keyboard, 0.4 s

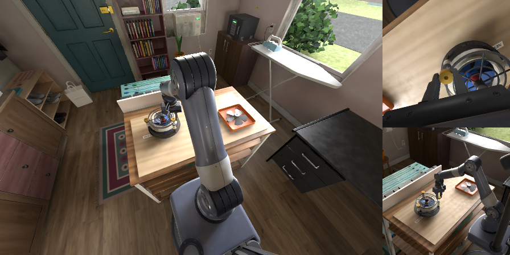R -112 597 535, 0 100 -1, -99 0 -14, 28. Base. Head -22 52. Camera 796, 0 79 62, 100 0 0

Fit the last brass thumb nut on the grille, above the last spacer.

> a2 w2 q2 x7
